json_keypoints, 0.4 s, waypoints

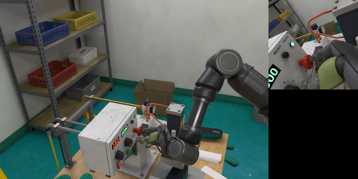R 465 -386 1038, 71 -62 -34, -70 -70 -17, 42, tips 16 21 114, 25 79 114, 6 79 114, -11 80 112, -28 80 98. Camera 725 299 1639, -29 -83 -48, -93 36 -6
{"arm": {"points": [380.4, -311.5, 1078.3, 486.7, -364.7, 1043.3, 443.6, -407.9, 1032.8], "thumb": [16.0, 21.0, 113.6], "index": [25.1, 78.8, 113.9], "middle": [6.1, 79.3, 114.3], "ring": [-11.3, 79.6, 111.5], "little": [-28.1, 79.8, 98.0]}}

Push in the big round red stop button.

{"arm": {"points": [385.7, -316.7, 1079.0, 492.3, -369.5, 1044.0, 449.0, -413.1, 1033.4], "thumb": [16.4, 20.3, 113.5], "index": [25.2, 79.3, 113.9], "middle": [6.0, 80.7, 114.2], "ring": [-11.3, 79.7, 111.6], "little": [-27.9, 79.2, 98.2]}}
